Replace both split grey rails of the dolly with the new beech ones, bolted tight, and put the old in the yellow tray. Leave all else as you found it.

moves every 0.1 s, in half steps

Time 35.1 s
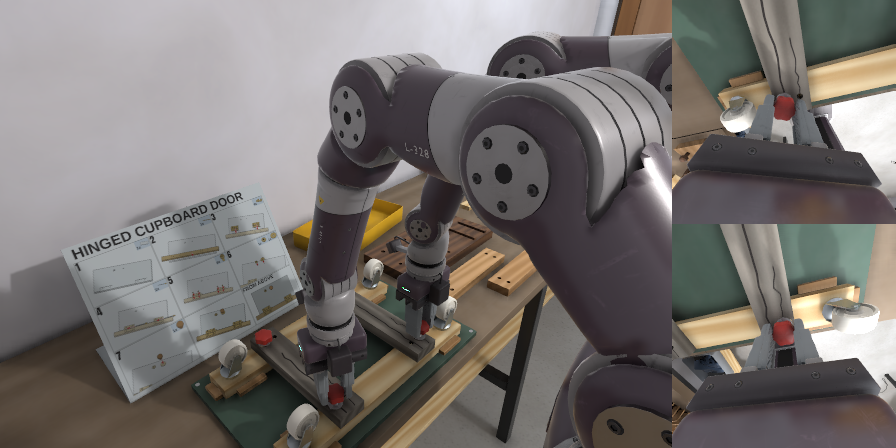C528 R538644409500600500575500567029e562523391 L497642372501600500595500531029e513523345

hold
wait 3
R502480496 L502480496
R502460496 L500460497
R502444496 L502444496
R502436499500504500500 L502436499500504500500
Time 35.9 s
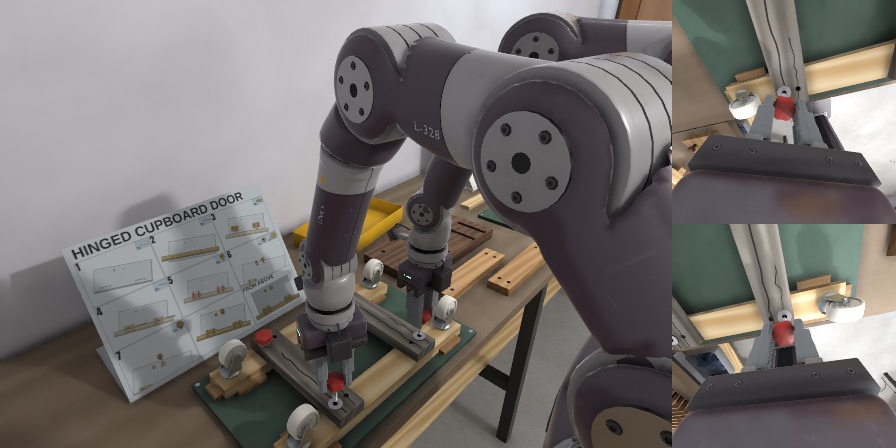C528 R538635408500600500575500566029e565517390 L497633371500600500595500531029e514517343

R504432515500526500500 L505434506500528500500
R509436532499554498500 L507440515498556501500
R512458548499578498500 L511462522498580501500
R515482558500592500500 L513486525499596498500
R518494561500598500500 L513496528499602498500
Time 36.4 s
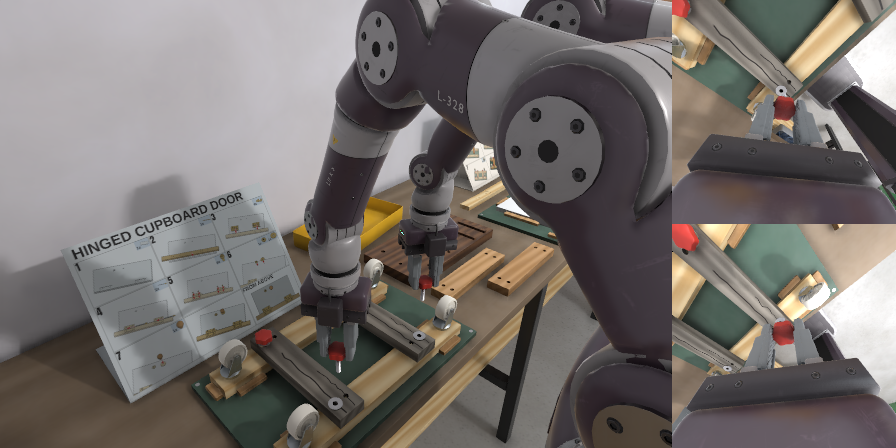C528 R540624419500600500600500509029e571509392 L500623377500600500594500466029e518509341

R516494560500600500500 L513498528500602500500
R515492558500600500500 L513498525502602499500
R515492555500594500500 L513496525502602499500
R512494542502574499500 L513496525500600500500
R510496528502550499500 L513496525500600500500
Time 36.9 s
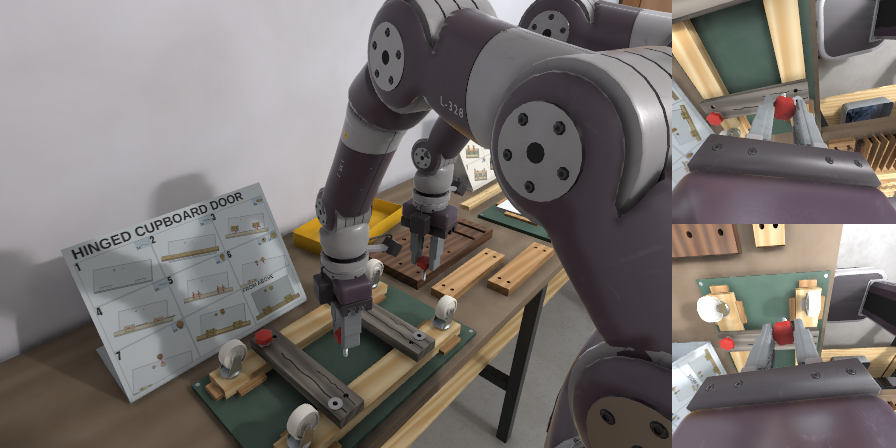C528 R544623434500600499575499433029e574512400 L503623384500600499526500403029e521511345

R504496515501526502500 L513496525502602499500
R501496502501508502500 L512496524502602499500
L513496525500602500500
L513496525500602500500
L513496525500602500500
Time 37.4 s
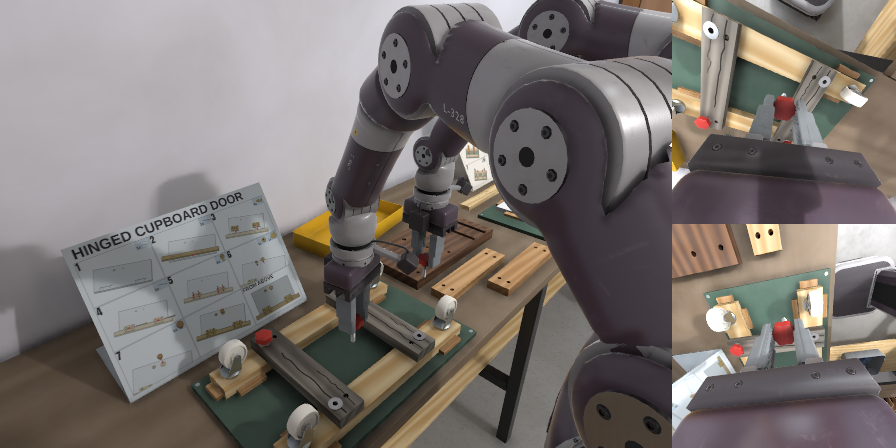C528 R544622435500600500570500428029e575512401 L507622392500600500436500423029e524513348

L513496525502602499500
L513496525500602500500
L513496525500602500500
L513496525500602500500
L513496525502600499500
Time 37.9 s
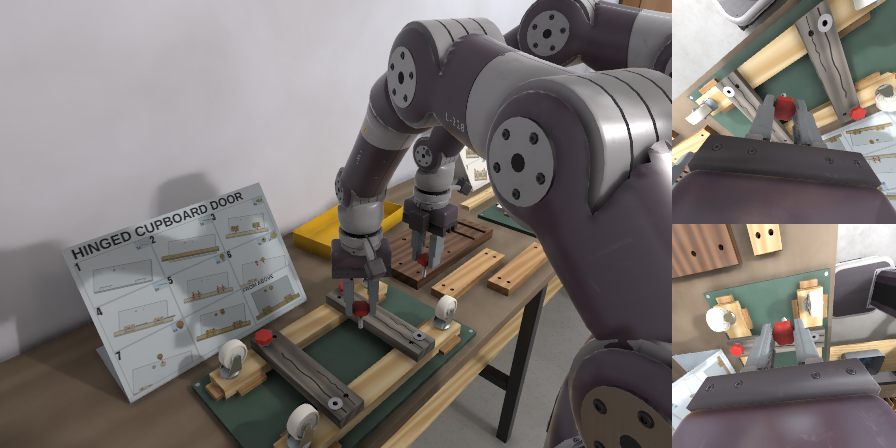C528 R544622435500600500570500428029e575512401 L510622399500600500400500509029e526516351

L512496524502600499500
L512498524501596502500
L510496518501576502500
L506496510500554500500
L502498506502528499500
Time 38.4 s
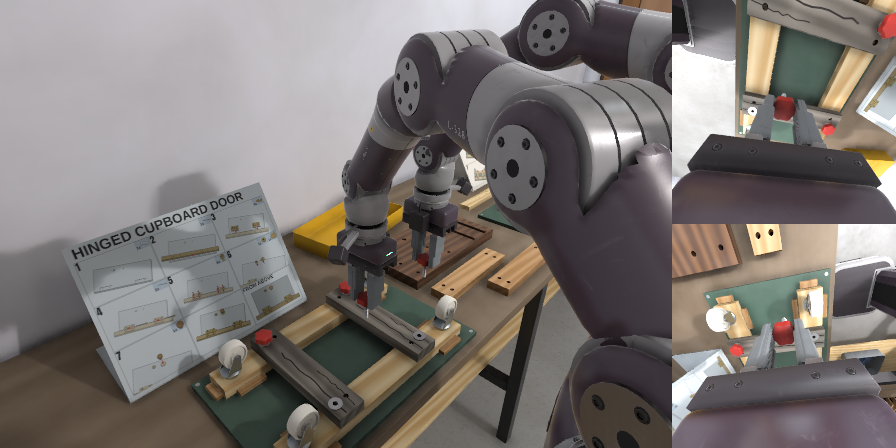C528 R544622435500600500570500428029e575512401 L512621405500600500429500571029e528519354

hold
L500498497500502500500
hold
hold
hold
B503495500
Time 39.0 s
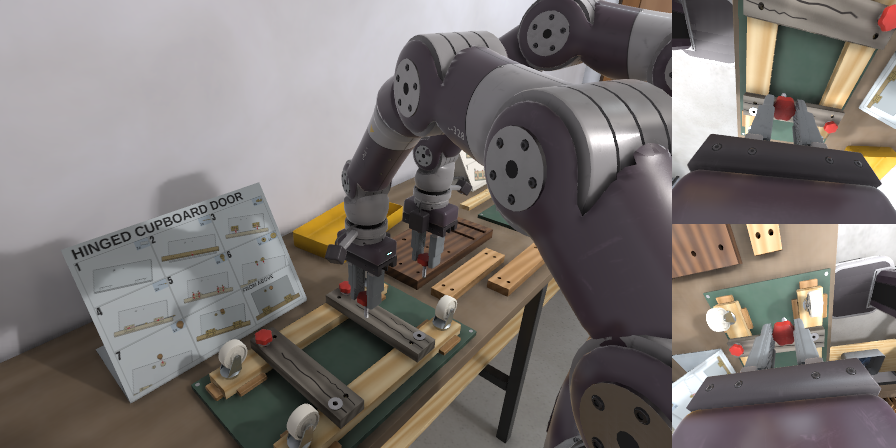C528 R544622435500600500570500428029e575512401 L512621405500600500431500572029e528519354

B507486500
B513476500
B518467499
L505500506 B522459499
R503500503 B525452499
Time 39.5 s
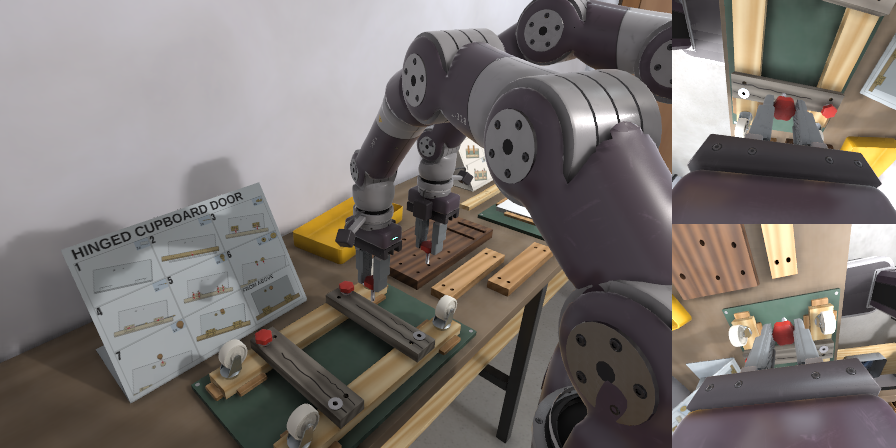C528 R549622450500600500570500428029e580512416 L517621420500600500431500572029e533520370

B528447499
B530443499
B531441499
B531441499
B530444499
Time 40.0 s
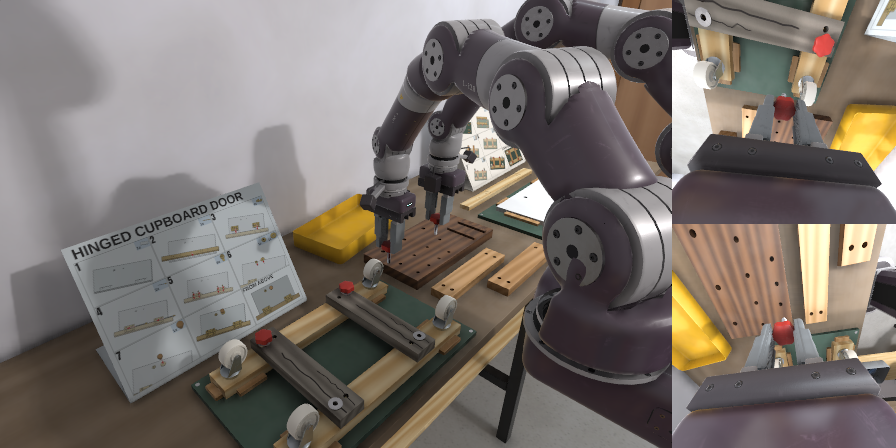C528 R561623484500600500569500428029e591512449 L529621454500600500431500572029e544519402

B528447499
B525453499
B522459499
B518467499
B512477500
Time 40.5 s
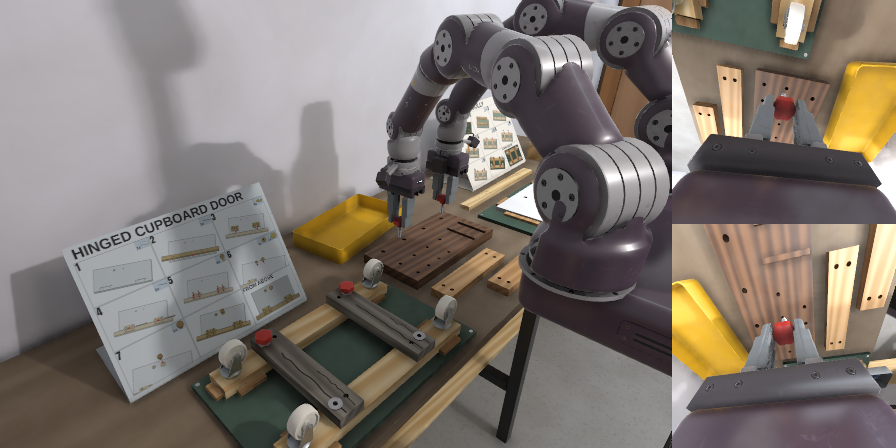C528 R570623510500600500569500428029e600512475 L538621480500600500431500573029e553519428

B507486500
hold
hold
hold
hold
